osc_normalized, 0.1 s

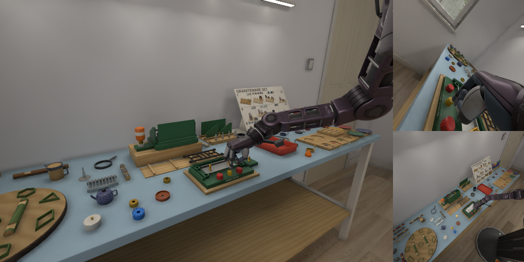R 410 -151 52, 21 24 -95, 62 72 32, 0, tips 18 37 67, 15 40 104, 5 37 62, -8 34 55, -19 32 51. Base. Camera 175 391 355, 55 -79 -29, -82 -57 -1

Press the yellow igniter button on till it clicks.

[-0.003, -0.005, -0.040, 0.000, 0.000, 0.000, 1.00, 0.000, 0.000, 0.000, 0.000, 0.000, 0.000, 0.000, 0.000, 0.000, 0.000, 0.000, 0.000, 0.000, 0.000, 0.000, 0.000, 0.000, 0.000]
